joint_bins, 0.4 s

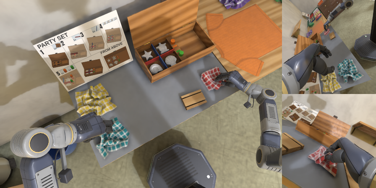R joints 106 14 -65 66 96 -65 -91, 449 -374 38, 55 35 -76, 78 13 62, 0, tips 16 39 126, 24 51 126, 9 51 127, -10 43 56, -22 41 51. L joints 67 79 -68 87 113 -96 -65, 432 277 323, 1 0 -100, -1 100 0, 40, tips 14 -20 124, 24 -74 125, 7 -74 125, -10 -40 66, -22 -39 60. Torso joints 644. Base. Camera 303 173 946, 29 -14 -95, -47 -88 -1

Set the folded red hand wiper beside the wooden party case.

127 122 137 133 118 125 129 0 127 111 132 129 139 130 130 141 131 128 126 134 128 127 132 128 128 128 128 128 128 128 105 128 128 128 128 128 128 128 128 128 128 128 128 128 128 128 128 128 128 128
